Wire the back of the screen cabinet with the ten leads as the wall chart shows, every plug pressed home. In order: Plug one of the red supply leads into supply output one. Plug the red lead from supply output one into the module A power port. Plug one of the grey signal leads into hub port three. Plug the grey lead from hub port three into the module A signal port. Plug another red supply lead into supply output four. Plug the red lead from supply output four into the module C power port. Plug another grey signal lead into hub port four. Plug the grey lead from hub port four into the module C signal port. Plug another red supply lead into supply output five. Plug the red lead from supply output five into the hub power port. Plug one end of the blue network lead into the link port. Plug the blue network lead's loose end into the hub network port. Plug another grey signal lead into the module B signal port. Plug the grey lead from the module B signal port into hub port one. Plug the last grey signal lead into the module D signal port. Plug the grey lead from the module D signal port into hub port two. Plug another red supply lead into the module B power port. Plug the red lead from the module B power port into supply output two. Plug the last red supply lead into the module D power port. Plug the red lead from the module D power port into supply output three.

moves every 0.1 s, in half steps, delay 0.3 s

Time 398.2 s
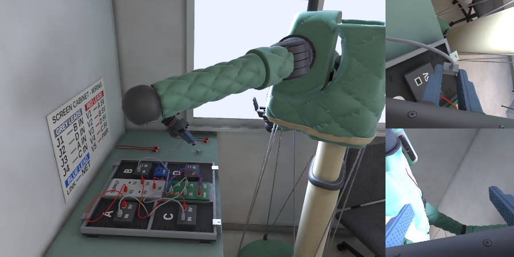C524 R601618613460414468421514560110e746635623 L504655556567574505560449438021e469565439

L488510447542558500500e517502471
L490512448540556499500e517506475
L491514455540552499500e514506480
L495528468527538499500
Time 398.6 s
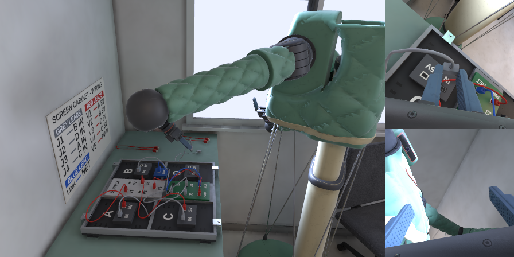C524 R601617613460414468421514560110e746635623 L501658544567574500528475407021e474566430

L497544480515522499500
L500556494
L501564497503502501500
L504564501e493526522
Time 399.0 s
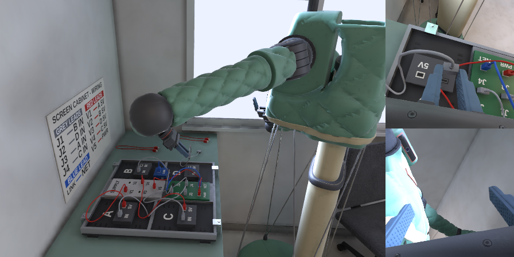C524 R601618613460414468422514560110e746635623 L499663536568574496496498400021e477567426

L503552501e493522522
L503530501e495512515
hold
hold
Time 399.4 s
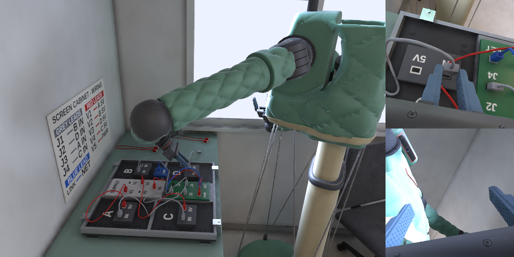C524 R601618613460414468421514560110e746636623 L499676535568573496494500400021e476572429

hold
hold
hold
L501498504
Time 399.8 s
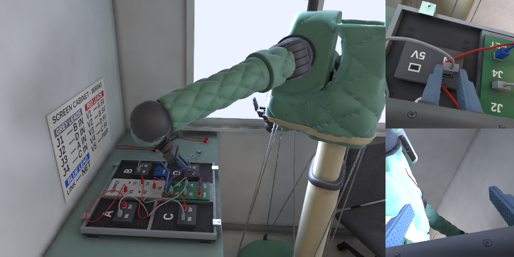C524 R601618613460414468421514560110e746635623 L499679535567574496494500400021e476574430

hold
hold
L503496501
hold
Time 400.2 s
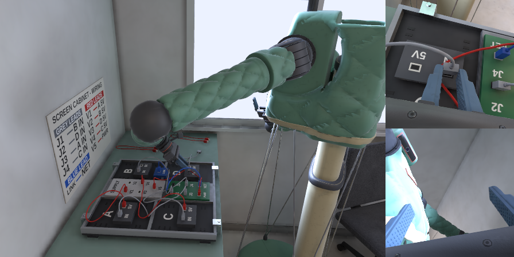C524 R601618613460414468421514560110e746635623 L499679535567574496494500400021e476574430

hold
L503502497
L502506495
L503510497
L503510501
L503506503
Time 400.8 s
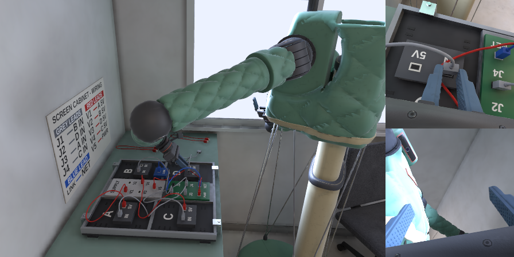C524 R601618613460414468421514560110e746635623 L499679535567574496494500400021e476574430

hold
L503498501500500500500
hold
hold
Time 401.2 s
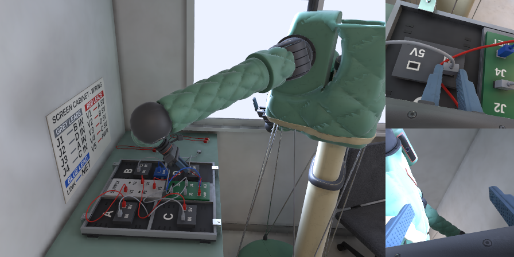C524 R601618613460414468421514560110e746635623 L499681535567574496494500400021e476575431

hold
L503496503501500516500
L505498507502500529500
L504500505500500525500
L505504502
L506504500
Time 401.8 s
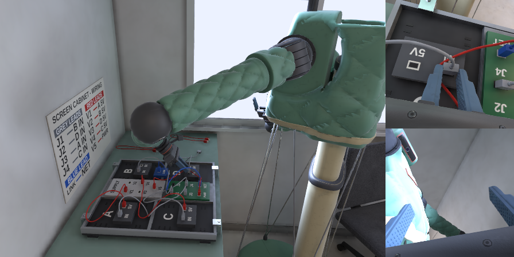C524 R601618613460414468421514560110e746635623 L499681535565576496494500400021e476575430

L511504500501500496500
L510504499500500487500
L508506499499500479500
L503510501499500479500
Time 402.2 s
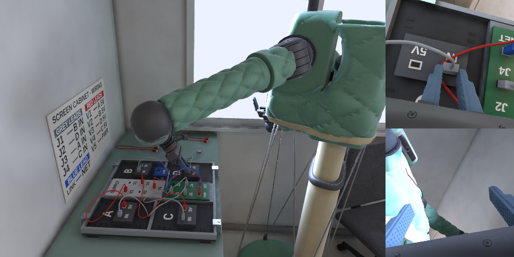C524 R601618613460414468421514560110e746635623 L499682536556583496494499400021e476574429

L499510503499500485500
L497512503500500494500
L496514501
L500516500e496500506
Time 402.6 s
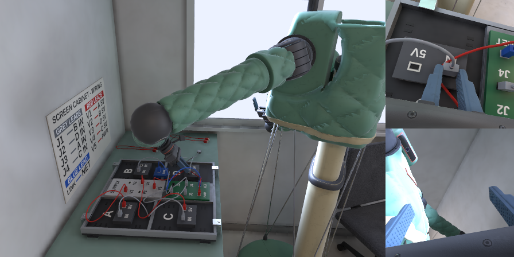C524 R601618613460414468421514560110e746635623 L499682536566575496494500400021e476576431

L506514498499498504500
L508514499
L509510501
hold
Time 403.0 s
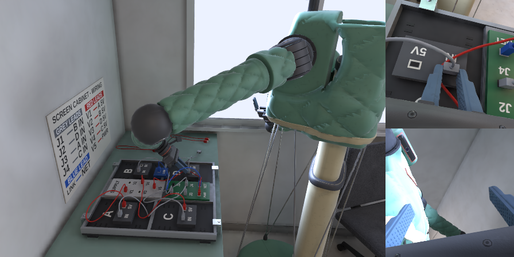C524 R601618613460414468421514560110e745636623 L498683536569572496494500400021e475577433

L507502502
L507500502
L507496502
hold
